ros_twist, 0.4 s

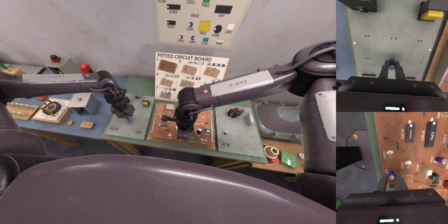R 340 -27 62, 0 -1 -100, 100 1 0, 27. L 405 298 35, 0 0 -100, 0 -100 0, 17. Base. Camera 123 13 634, 51 8 -86, 15 -99 0

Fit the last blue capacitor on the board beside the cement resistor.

right_twist: {linear: {x: 0.011, y: -0.045, z: 0.062}, angular: {x: 0.00, y: -0.01, z: -0.28}}
right_gripper: {position: 0.031}
left_twist: {linear: {x: -0.006, y: -0.134, z: 0.064}, angular: {x: -0.01, y: 0.00, z: 0.00}}
left_gripper: {position: 0.007}
cmd_vel: {linear: {x: 0.000, y: 0.000}, angular: {z: 0.000}}
